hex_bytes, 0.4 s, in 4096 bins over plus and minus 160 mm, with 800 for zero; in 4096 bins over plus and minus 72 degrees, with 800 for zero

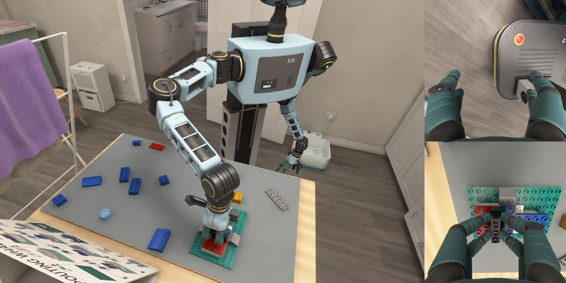R 28 612 349, 0 100 0, 35 0 94, 9, tips 18 -12 130, 19 13 131, -19 13 131, -19 -13 130. L 499 1031 1007, -17 98 -6, -92 -18 -34, 112, tips 19 66 131, 19 -66 131, -19 -66 131, -19 66 131. Base. Camera 1499, 2 62 78, 100 -3 0

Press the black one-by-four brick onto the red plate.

7FF8048218077FB802FFF800800800800800800800800800800800800800800800800800800000800800800800800800800800800800800800800800800
